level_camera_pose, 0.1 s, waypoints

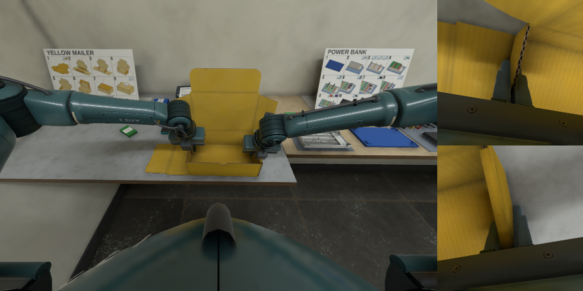R 135 418 369, 1 90 43, 100 1 -3, 9. L -100 412 389, 1 94 33, 100 0 -3, 2. Base. Head 0 46. Camera 437, 0 72 70, 100 0 0
R534604342501590543600501497009 L475603347501594533600500497002 B500500500 E500500

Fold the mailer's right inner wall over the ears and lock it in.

R534609343502590545600500496008 L475604348501595532600500497000 E498499
